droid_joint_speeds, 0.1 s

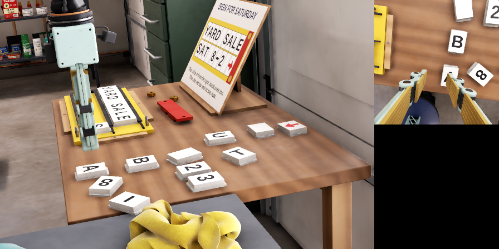R joints 14 37 123 3 20 -17, 641 -144 77, 0 2 -100, 0 -100 -2, 52. Torso joints 69. Camera 587 -1341 456, 21 93 -30, 96 -25 -9

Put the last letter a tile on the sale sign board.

[0.16, 0.11, -0.02, 0.00, -0.09, -0.16, 0.71, 0.000]
